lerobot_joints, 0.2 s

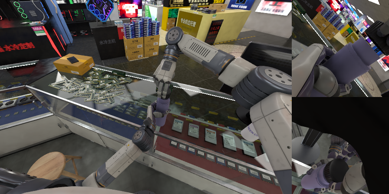R joints 93 6 -83 57 126 -111 -104, 514 10 1227, -2 1 -100, -97 25 2, 53, tips 15 11 124, 24 78 126, 6 78 126, -10 42 56, -22 42 51. L joints 0 10 -38 116 -48 -37 138, 529 -3 1106, 67 -74 -7, -75 -67 -2, 45, tips 16 -14 124, 20 -74 125, 4 -74 125, -13 -77 121, -27 -82 108. Torso joints 851. Head 12 45. Camera 130 17 1565, 69 15 -71, 21 -98 0
{"right_j1.pos": 93.3, "right_j2.pos": 5.6, "right_j3.pos": -82.5, "right_j4.pos": 56.8, "right_j5.pos": 126.0, "right_j6.pos": -111.3, "right_j7.pos": -104.4, "right_grip.pos": 55, "right_thumb_x.pos": 15.1, "right_thumb_y.pos": 10.7, "right_thumb_z.pos": 124.3, "right_index_x.pos": 23.5, "right_index_y.pos": 78.1, "right_index_z.pos": 125.6, "right_middle_x.pos": 6.0, "right_middle_y.pos": 78.5, "right_middle_z.pos": 125.7, "right_ring_x.pos": -10.1, "right_ring_y.pos": 42.0, "right_ring_z.pos": 56.1, "right_little_x.pos": -22.1, "right_little_y.pos": 42.2, "right_little_z.pos": 50.6, "left_j1.pos": 0.0, "left_j2.pos": 10.0, "left_j3.pos": -37.7, "left_j4.pos": 116.0, "left_j5.pos": -47.8, "left_j6.pos": -36.9, "left_j7.pos": 138.2, "left_grip.pos": 47, "left_thumb_x.pos": 16.0, "left_thumb_y.pos": -14.4, "left_thumb_z.pos": 123.7, "left_index_x.pos": 20.4, "left_index_y.pos": -74.3, "left_index_z.pos": 125.2, "left_middle_x.pos": 3.9, "left_middle_y.pos": -74.4, "left_middle_z.pos": 124.8, "left_ring_x.pos": -12.7, "left_ring_y.pos": -76.7, "left_ring_z.pos": 121.2, "left_little_x.pos": -27.4, "left_little_y.pos": -81.6, "left_little_z.pos": 108.3, "t1.pos": 851.2, "pan.pos": 12.1, "tilt.pos": 45.0}

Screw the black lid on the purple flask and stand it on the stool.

{"right_j1.pos": 93.1, "right_j2.pos": 5.9, "right_j3.pos": -83.2, "right_j4.pos": 56.6, "right_j5.pos": 126.6, "right_j6.pos": -110.8, "right_j7.pos": -105.0, "right_grip.pos": 39, "right_thumb_x.pos": 16.1, "right_thumb_y.pos": 22.3, "right_thumb_z.pos": 123.5, "right_index_x.pos": 22.9, "right_index_y.pos": 72.0, "right_index_z.pos": 125.0, "right_middle_x.pos": 6.1, "right_middle_y.pos": 71.3, "right_middle_z.pos": 124.3, "right_ring_x.pos": -10.5, "right_ring_y.pos": 41.4, "right_ring_z.pos": 56.9, "right_little_x.pos": -21.4, "right_little_y.pos": 41.3, "right_little_z.pos": 50.9, "left_j1.pos": -0.3, "left_j2.pos": 10.0, "left_j3.pos": -37.6, "left_j4.pos": 115.7, "left_j5.pos": -48.2, "left_j6.pos": -36.5, "left_j7.pos": 138.6, "left_grip.pos": 32, "left_thumb_x.pos": 17.6, "left_thumb_y.pos": -52.7, "left_thumb_z.pos": 113.6, "left_index_x.pos": 19.8, "left_index_y.pos": -53.3, "left_index_z.pos": 121.0, "left_middle_x.pos": 4.9, "left_middle_y.pos": -59.6, "left_middle_z.pos": 119.3, "left_ring_x.pos": -11.7, "left_ring_y.pos": -71.3, "left_ring_z.pos": 120.5, "left_little_x.pos": -26.6, "left_little_y.pos": -78.3, "left_little_z.pos": 108.5, "t1.pos": 854.3, "pan.pos": 12.2, "tilt.pos": 45.0}
